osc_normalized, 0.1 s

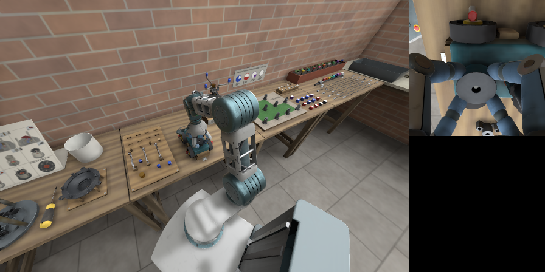R 323 -317 954, -4 -8 -100, 32 -94 6, 46, tips 0 -34 154, 32 0 155, 0 31 155, -32 0 155. Base. Head -54 46. Camera -13 98 1558, 40 -56 -72, -81 -59 0

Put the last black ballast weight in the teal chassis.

[0.000, 0.000, -0.014, 0.000, 0.000, 0.000, 0.61, 0.000, -0.006, 0.007, -0.001, -0.006, -0.006, 0.000, 0.000, 0.000, 0.000, -0.006, -0.006, 0.000, 0.000, 0.000, 0.000, 0.000]
